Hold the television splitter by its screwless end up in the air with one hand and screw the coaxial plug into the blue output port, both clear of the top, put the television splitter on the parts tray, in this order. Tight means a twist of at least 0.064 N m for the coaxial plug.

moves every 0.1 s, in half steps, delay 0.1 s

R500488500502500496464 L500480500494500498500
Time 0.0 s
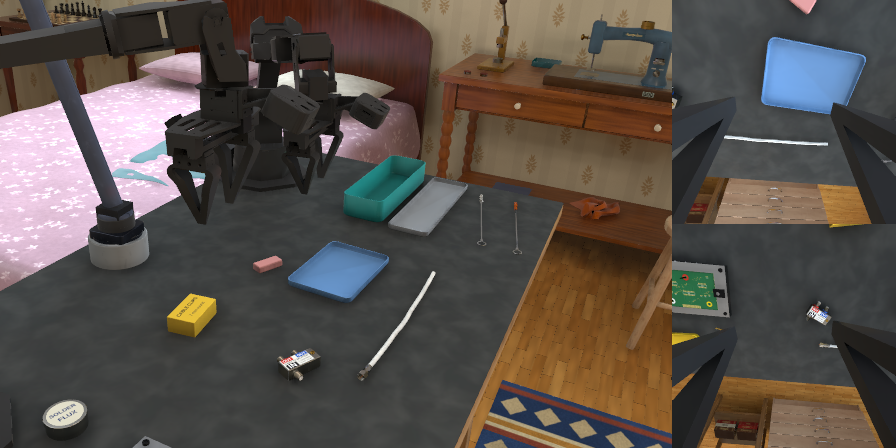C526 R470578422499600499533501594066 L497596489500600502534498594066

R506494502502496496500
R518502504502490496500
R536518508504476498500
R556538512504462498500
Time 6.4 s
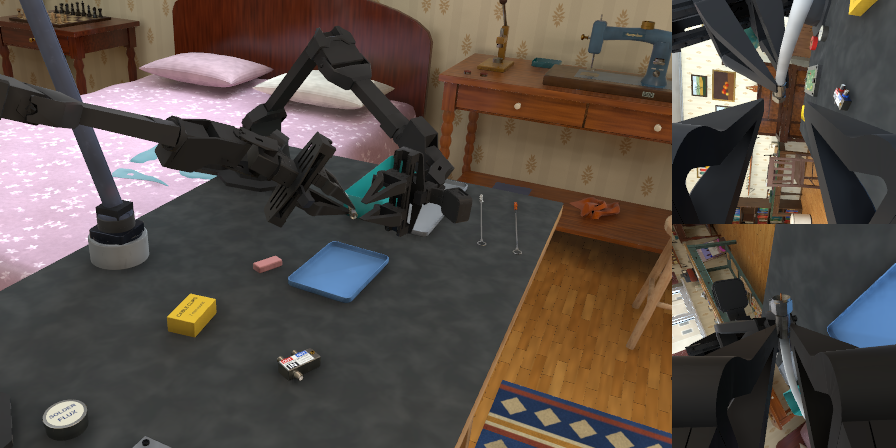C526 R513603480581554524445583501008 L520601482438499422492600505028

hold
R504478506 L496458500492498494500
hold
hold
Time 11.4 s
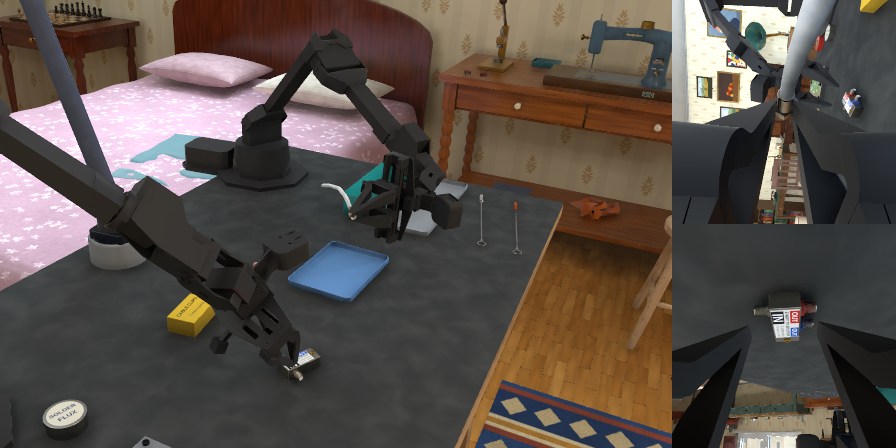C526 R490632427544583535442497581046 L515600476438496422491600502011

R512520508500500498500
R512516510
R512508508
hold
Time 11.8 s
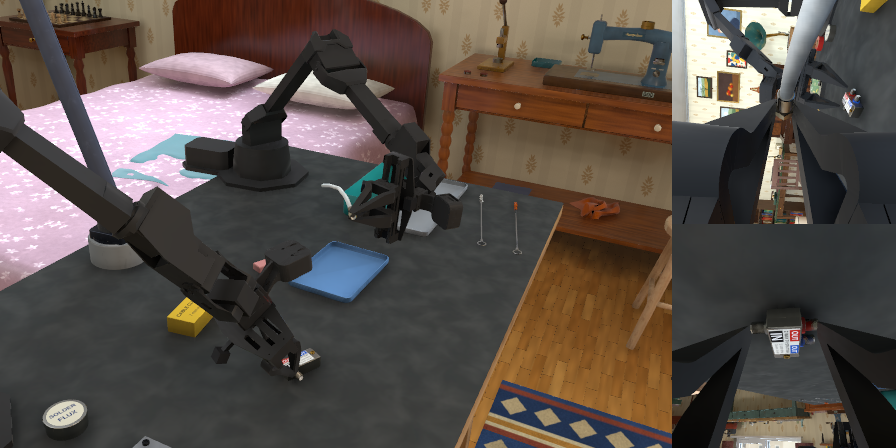C526 R490636428543583534441497581046 L515600476438496422491600502011

hold
R512490504
R512488504500500496460
R512488504500500496460
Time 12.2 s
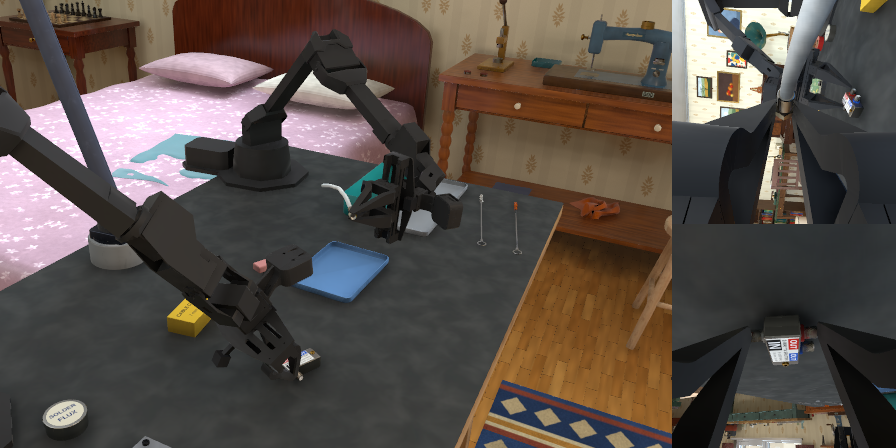C526 R490638428543584534441497581046 L516600476438496422491600502011

R512488504500500496460
hold
hold
hold
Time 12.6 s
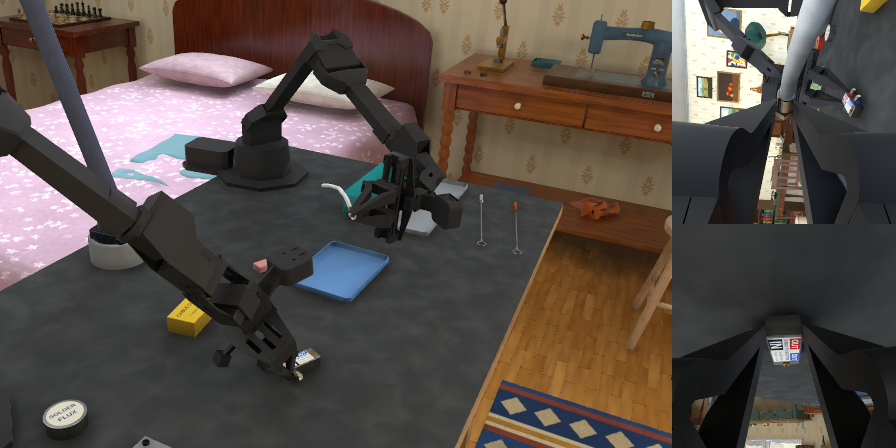C526 R490638428543584534441497581024 L516600476438496422491600502011

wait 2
R508476504502500494500 L502468504494500498500
R506462504502500492500 L498454508
R510440510504500488500 L496448512494498502500
R512416518504500486500 L492444516494496508500
R512402532502502488500 L490436520492494512500
R512396544498504492500 L488436524492494518500
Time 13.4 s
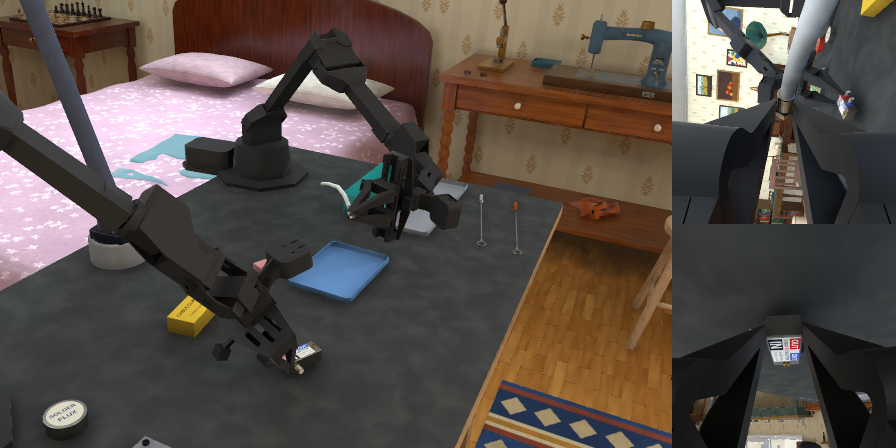C526 R491634428544583534442497581024 L515600477438495421489599503011

R512394558492506494500 L484436528494492524500
R512398566486508494500 L480434532494492528500
R512412568478514492500 L478432534494490530500
R514426568472520488500 L476432534494490530500
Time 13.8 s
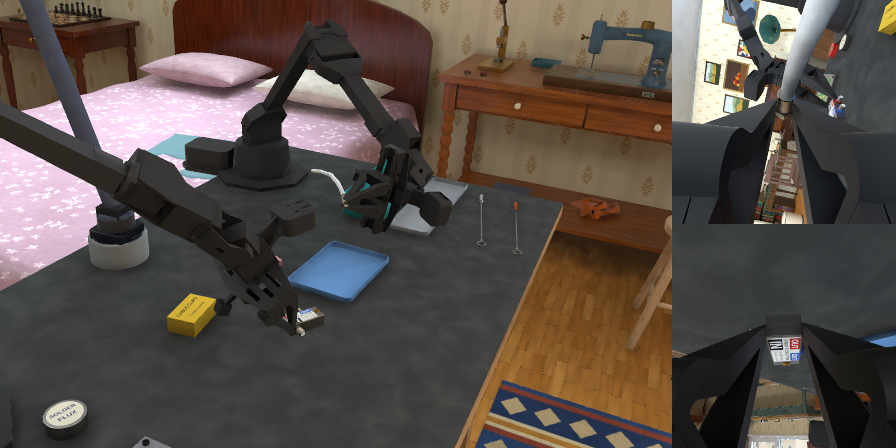C526 R491623436544585530448497585024 L513596481443488419475597503011

R516432566470528478500 L476432534492490530500
R518438564470532470500 L474434534492490532500
R520442560474534458500 L474436534492490532500
R522440560478534446500 L474438534492490532500
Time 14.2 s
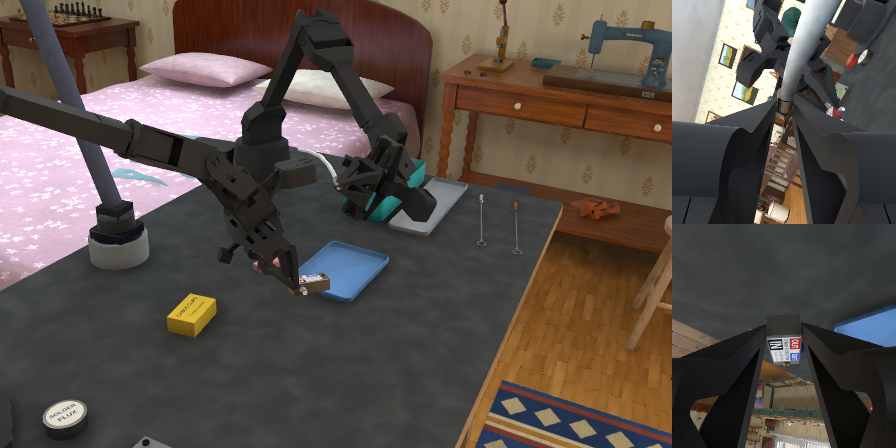C526 R492615446552585509465512593024 L510592486451478416457590501011

R520442558486532436500 L474438534490490532500
R518444560494530426500 L474438536490490532500
R518442562506522418500 L474440534490490532500
R518440564516512414500 L474440532490490530500
